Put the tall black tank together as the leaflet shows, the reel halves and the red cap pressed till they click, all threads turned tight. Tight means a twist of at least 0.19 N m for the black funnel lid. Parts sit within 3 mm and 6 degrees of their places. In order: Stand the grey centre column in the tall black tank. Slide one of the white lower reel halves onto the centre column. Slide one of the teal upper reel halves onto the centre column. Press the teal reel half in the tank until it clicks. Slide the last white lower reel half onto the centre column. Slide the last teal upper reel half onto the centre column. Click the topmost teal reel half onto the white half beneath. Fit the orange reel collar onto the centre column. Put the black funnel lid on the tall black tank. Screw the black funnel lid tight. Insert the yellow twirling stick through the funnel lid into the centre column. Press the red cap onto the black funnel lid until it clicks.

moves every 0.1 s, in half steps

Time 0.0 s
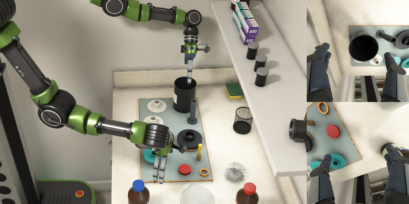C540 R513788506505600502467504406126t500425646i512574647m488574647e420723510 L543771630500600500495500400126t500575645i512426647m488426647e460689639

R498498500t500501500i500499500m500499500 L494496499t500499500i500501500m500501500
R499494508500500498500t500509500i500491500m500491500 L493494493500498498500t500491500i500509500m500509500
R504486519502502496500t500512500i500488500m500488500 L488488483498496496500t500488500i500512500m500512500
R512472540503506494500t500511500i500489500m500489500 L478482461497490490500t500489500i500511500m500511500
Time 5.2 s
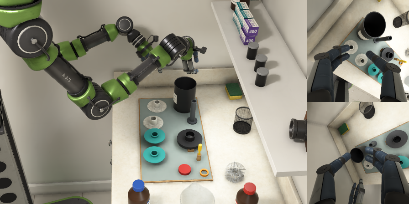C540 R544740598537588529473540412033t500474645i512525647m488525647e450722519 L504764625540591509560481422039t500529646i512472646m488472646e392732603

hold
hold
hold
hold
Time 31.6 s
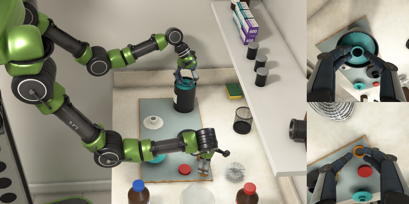C540 R554812523500600500466500406024t500479646i512520647m488520647e462759498 L539785625500600500587500450026t500522645i512478646m488479646e441747613

hold
hold
hold
hold
Lt500496499i500503500m500503499
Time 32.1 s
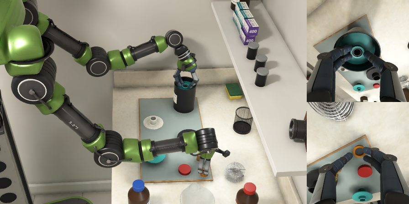C540 R554812523500600500466500406024t500479646i512520647m488520647e462759498 L539787625500600500587500450026t500522645i512478646m488479646e441747613

L498498499t500499500i500501500m500501500
Lt500501500i500499500m500499500
L498496499t500502500i500498500m500498500
L497484501t500502500m500498500
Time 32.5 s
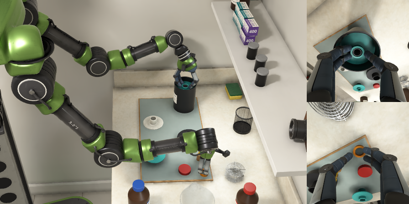C540 R554812523500600500466500406024t500479646i512520647m488520647e462759498 L539787624500600500587500450029t500524645i512477647m488478647e441747613

L497470501498500499500
L498450499m500498500
L499438497496500494500t500501500
L504440495493500488500
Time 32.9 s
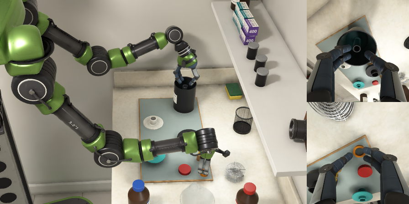C540 R554812523500600500466500406024t500479646i512520647m488520647e462759498 L540780624501600500587499450032t500525645i512476647m488476647e442746614

L511452492488500479500i500499500
L516466490483500470500
L521474488480500464500
L522476486479500461500
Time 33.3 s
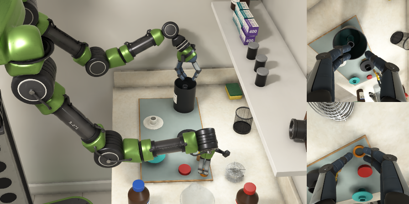C540 R554812523500600500466500406024t500479646i512520647m488520647e462759498 L543774623515598492585482451033t500526645i512475647m488475647e439749615

L522478486478500463500
L519482489480500468500
L513486491483500474500
L509488495489500481500
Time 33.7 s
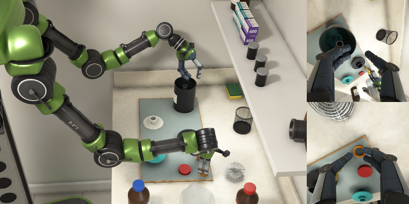C540 R554812523500600500466500406024t500479646i512520647m488520647e462759498 L547771620533592481580462454033t500526645i512475647m488475647e435752615

L504492495
hold
L498498499499500497500
L498498499
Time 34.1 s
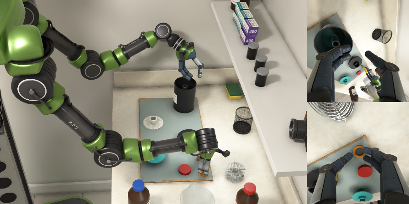C540 R554812523500600500466500406024t500479646i512520647m488520647e462759498 L548770620537590478578457455033t500526645i512475647m488475647e434753615

hold
hold
Lt500508500i500492500m500492500
L500498500t500517500i500484500m500483500
Lt500524500i500476500m500476500
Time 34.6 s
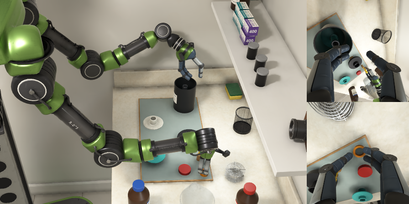C540 R554812523500600500466500406024t500479646i512520647m488520647e462759498 L548770620538590478578456455046t500533646i512469647m488469647e434753615

Lt500527500i500473500m500473500
Lt500527500i500472500m500472500
L496498500t500524500i500476500m500478500
Li500483499m500483499
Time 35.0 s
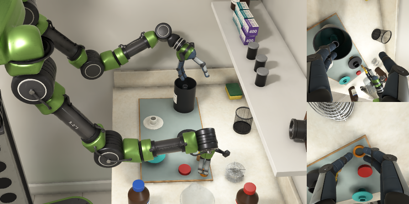C540 R554812523500600500466500406024t500479646i512520647m488520647e462759498 L548770620538590478578456455112t500565646i512436648m488436648e434753615

Lt500510499i500490499m500490499
hold
L498502499
L498514499
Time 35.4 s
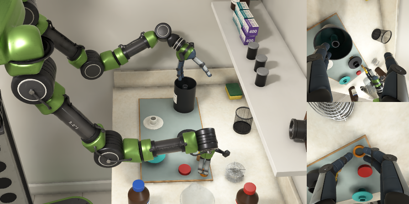C540 R554812523500600500466500406024t500479646i512520647m488520647e462759498 L548770620538590478578456455126t500575645i512426647m488426646e434753615

L498530499
L497558501
L497582501
L497598501
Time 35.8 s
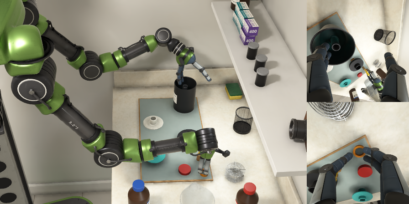C540 R554812523500600500466500406024t500479646i512520647m488520647e462759498 L548778620538590478578456455126t500575645i512426647m488426647e432754615

L497602501
L498590499
L499570497499498497500
L502550496
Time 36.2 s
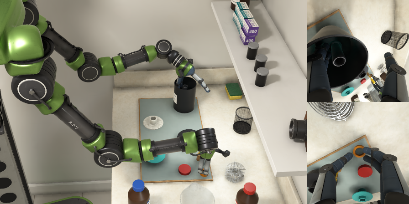C540 R554812523500600500466500406024t500479646i512520647m488520647e462759498 L548793620538590478578456455126t500575645i512426647m488426647e430755614

L504538495498498495500
L507532494496500494500
L504538495496500494500
L504536495i500503501
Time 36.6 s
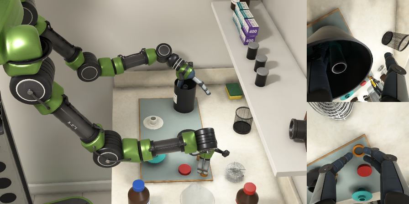C540 R554811522500600500466500406024t500479646i512520647m488520647e462759498 L549796619539589478578455456126t500575645i512423645m488423645e431755614

Li500505502m500504502
hold
Li500507502m500505502
Li500507503m500506503
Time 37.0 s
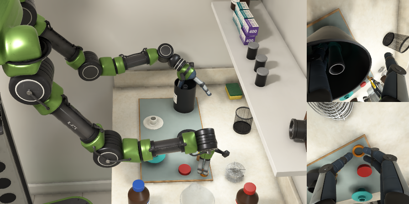C540 R554812522500600500466500406024t500479646i512520647m488520647e462759498 L550796619537591480580458456126t500575645i512422645m488423645e433754614

Li500508503m500507503
L495528497i500509504m500507504
L492524498495504491500m500508504
L491510500496504494500i500510504m500508504
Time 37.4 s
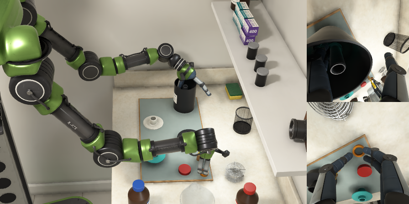C540 R554812522500600500466500406024t500479646i512520647m488520647e462759498 L549796620536591480580459456126t500575645i512425646m488425647e433754614

L491492500m500507503
L492462498m500506502
L494424499
L492390498i500501500m500501500
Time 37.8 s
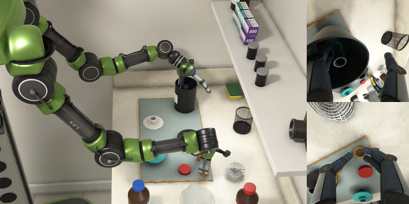C540 R555812523500600500466500406024t500479646i512520647m488520647e462759498 L549790620537590478579457456126t500575645i512432649m488432649e431755614

L492376498i500495498m500496498
L494386499i500494498m500495498
L497406501m500495498
L500434500
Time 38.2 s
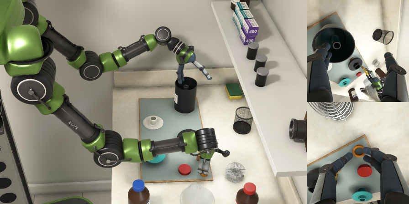C540 R554812522500600500466500406024t500479646i512520647m488520647e462759498 L548773619538590478578456456126t500575645i512427647m488427647e433754615

L500458500
L498476499
hold
hold
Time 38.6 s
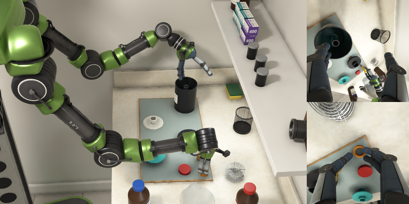C540 R554812523500600500466500406024t500479646i512520647m488520647e462759498 L548769619538590478578456456126t500575645i512427647m488426647e434753615

hold
L497498501
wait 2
L486490493504502500500t500491500i500508500m500508500
L469482485507506499500t500487500i500511500m500512500
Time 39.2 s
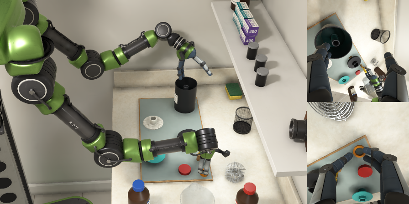C540 R554812523500600500466500406024t500479646i512520647m488520647e462759498 L548768619538590478578456455126t500574646i512428647m488428647e434753615

L439484469512514497500t500488500i500511500m500511500
L414494457520520496500t500489499i500510499m500511499
L398524450524524496500t500488500i500510500m500511500
L392552447524526496500t500488500i500510500m500511500
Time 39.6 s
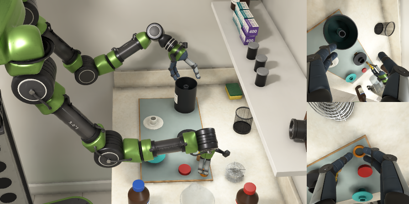C540 R554812523500600500466500406024t500479646i512520647m488520647e462759498 L537767614538591483572459444097t500557645i512443647m488444647e426759611

L396578449523526498500t500488500i500511500m500512500
L400592450523526498500t500488500i500511500m500512500
L403600452523526498500t500488500i500511500m500512500
L405602453522526495500t500488500i500511500m500512500
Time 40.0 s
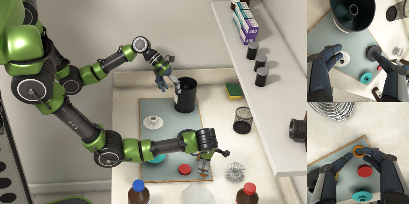C540 R554812523500600500466500406024t500479646i512520647m488520647e462759498 L520781606538592490562467429069t500543646i512456647m488457647e409767605

L405602453522526495500t500488500i500511500m500512500
L407600454521524497500t500490500i500512500m500511500
L416590458519522498500t500495500i500505500m500505500
L429576467517518497500t500497500i500506500m500504500
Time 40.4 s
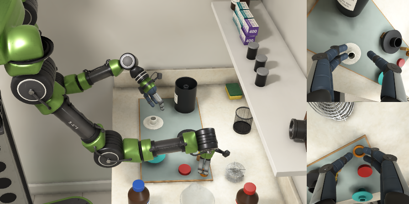C540 R554812523500600500466500406024t500479646i512520647m488520647e462759498 L506798598539592496551475418045t500531646i512468647m488470647e392772601

L451552477512512499500t500496499i500503499m500503499
L469530485507508499500t500489497i500509498m500509498
Lt500496499i500503499m500503499
L493506497t500503501m500499501
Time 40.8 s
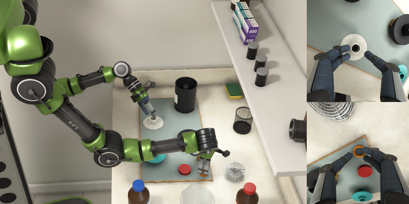C540 R554812523500600500466500406024t500479646i512520647m488520647e462759498 L499805595540592499546479414032t500523644i512474646m488475645e385772599

L496502500i500498501
Lt500504501
Lm500499500
hold
hold
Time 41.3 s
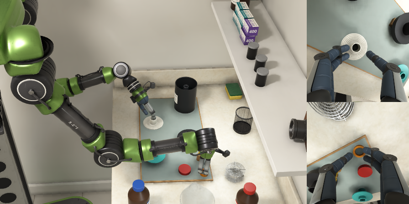C540 R554812523500600500466500406024t500479646i512520647m488520647e462759498 L499805595540592499546479414040t500529645i512472647m488472647e384773599

L500500500500500504500
L500502500500500509500
L504506500501500521500
L508510502502500529500
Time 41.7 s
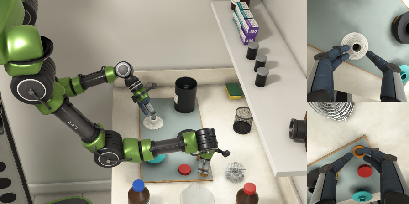C540 R554812523500600500466500406024t500479646i512520647m488520647e462759498 L499806595534594499547483414040t500529645i512472647m488472647e387772599

L513512502501500536500
L513514502501500540500
L513516502500500542500
L510518502502500538500
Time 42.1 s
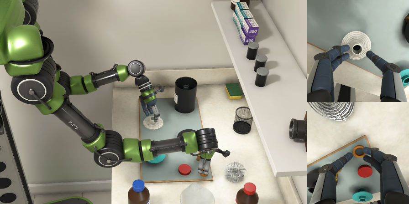C540 R554812523500600500466500406024t500479646i512520647m488520647e462759498 L501808595515599500550492413040t500529645i512472647m488472647e399770601

L506520501502500529500
L502522501501500521500
L500520500
L500516500
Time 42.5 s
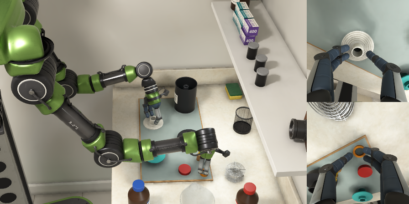C540 R554812523500600500466500406024t500479646i512520647m488520647e462759498 L502812595500600500550500413040t500529645i512472647m488472647e407768601

hold
hold
L497502501
hold
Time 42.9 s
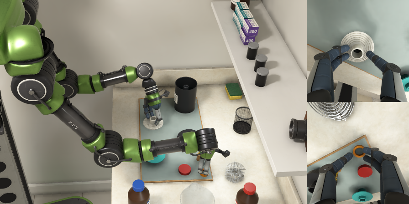C540 R554812523500600500466500406024t500479646i512520647m488520647e462759498 L502813595500600500550500413040t500529645i512472647m488472647e408768601

hold
hold
Lt500496500i500504500m500504500
L500498500t500495500i500505500m500505500
Lt500495500i500505500m500505500
